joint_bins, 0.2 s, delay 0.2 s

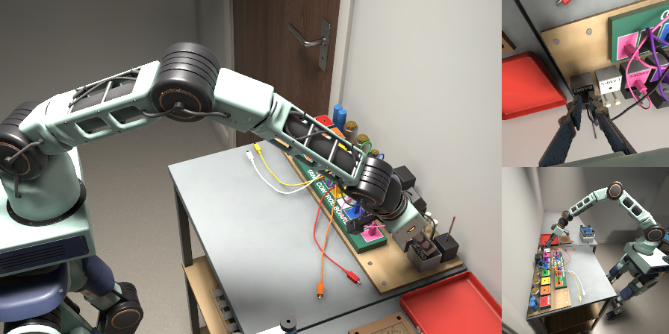R joints 35 55 14 76 22 22 -52, 732 -252 81, 57 5 -82, -8 100 1, 17. Torso joints 398. Base. Camera 159 -909 1009, 22 71 -67, 95 -30 0

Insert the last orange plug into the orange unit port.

114 117 109 123 114 152 139 31 128 128 128 128
